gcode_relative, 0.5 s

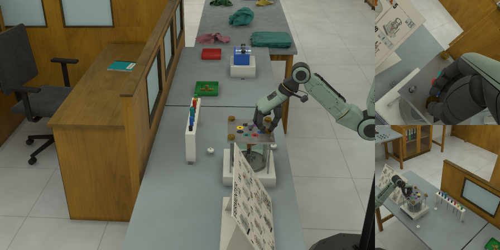R 436 -236 243, -7 -8 -99, 95 -30 -5, 10, tips 21 44 148, 30 74 149, 8 71 149, -14 51 67. Base. Camera 1325 1107 1151, -32 -81 -49, -92 39 -3

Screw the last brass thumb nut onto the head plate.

G91 G1 X-0.1 Y0.1 Z-2.2 A0.0 B0.0 C0.0 S11.8
M100 (thumb) -2.4 -18.3 6.4
M100 (index) 1.0 9.0 2.7
M100 (middle) 0.6 7.0 1.7
